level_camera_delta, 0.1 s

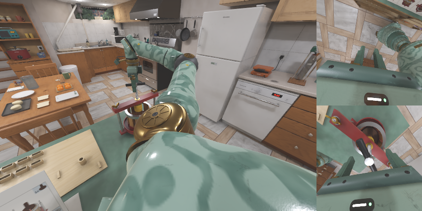R -131 280 603, 0 100 0, -5 0 100, 92. L -346 246 -327, 0 100 0, 71 0 70, 26. Base. Head -86 35. Camera 596, 0 57 82, 100 0 0

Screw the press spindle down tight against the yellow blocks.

R502500496500500500500 L500500500 B500500500
